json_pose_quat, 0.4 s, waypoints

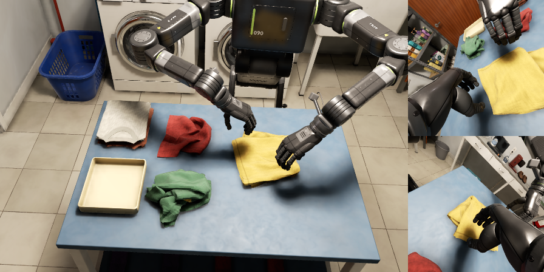R 434 -85 108, 1 0 -100, -13 99 0, 41, tips 15 19 125, 21 74 126, 4 75 125, -13 76 122, -28 77 109. L 555 91 108, 0 0 -100, -40 92 0, 42, tips 15 -18 124, 21 -75 125, 4 -75 125, -12 -76 122, -28 -77 109. Base. Camera 1363 -101 1034, -68 -7 -73, -12 99 2
{"right": {"position": [0.434, -0.085, 0.108], "rotation": [0.003, -0.066, 0.998, 0.001], "gripper": 0.041, "thumb": [0.015, 0.019, 0.125], "index": [0.021, 0.074, 0.126], "middle": [0.004, 0.075, 0.125], "ring": [-0.013, 0.076, 0.122], "little": [-0.028, 0.077, 0.109]}, "left": {"position": [0.555, 0.091, 0.108], "rotation": [0.000, 0.204, -0.979, -0.001], "gripper": 0.042, "thumb": [0.015, -0.018, 0.124], "index": [0.021, -0.075, 0.125], "middle": [0.004, -0.075, 0.125], "ring": [-0.012, -0.076, 0.122], "little": [-0.028, -0.077, 0.109]}, "base": [0.000, 0.000, 0.000]}

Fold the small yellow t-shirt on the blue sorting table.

{"right": {"position": [0.428, -0.086, 0.104], "rotation": [0.002, -0.064, 0.998, 0.001], "thumb": [0.015, 0.018, 0.125], "index": [0.021, 0.075, 0.126], "little": [-0.028, 0.078, 0.109]}, "left": {"position": [0.563, 0.072, 0.104], "rotation": [0.001, 0.165, -0.986, 0.000], "middle": [0.004, -0.076, 0.125]}}
